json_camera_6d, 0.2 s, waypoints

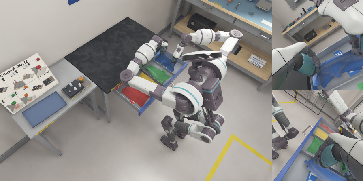R 384 -283 1767, -8 54 84, -66 61 -45, 0, tips 19 52 153, 30 61 154, 5 61 154. L 263 -384 1817, -6 53 85, -65 62 -43, 0, tips 25 -57 152, 30 -75 152, 6 -61 155. Base. Camera 2158, 7 -54 -84
{"right": {"position": [0.384, -0.283, 1.767], "rotation": [0.749, 0.587, -0.308, -0.658, 0.606, -0.446], "gripper": 0.000, "thumb": [0.019, 0.052, 0.153], "index": [0.030, 0.061, 0.154], "middle": [0.005, 0.061, 0.154]}, "left": {"position": [0.263, -0.384, 1.817], "rotation": [0.755, 0.577, -0.312, -0.654, 0.621, -0.433], "gripper": 0.000, "thumb": [0.025, -0.057, 0.152], "index": [0.030, -0.075, 0.152], "middle": [0.006, -0.061, 0.155]}, "base": [0.000, 0.000, 0.000]}

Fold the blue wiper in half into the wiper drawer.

{"right": {"position": [0.393, -0.288, 1.777], "rotation": [0.749, 0.587, -0.308, -0.659, 0.607, -0.445], "gripper": 0.000, "thumb": [0.025, 0.082, 0.140], "index": [0.028, 0.041, 0.145], "middle": [0.007, 0.052, 0.149]}, "left": {"position": [0.272, -0.389, 1.827], "rotation": [0.755, 0.577, -0.311, -0.653, 0.622, -0.432], "gripper": 0.000, "thumb": [0.025, -0.082, 0.140], "index": [0.030, -0.064, 0.148], "middle": [0.007, -0.051, 0.150]}, "base": [0.000, 0.000, 0.000]}
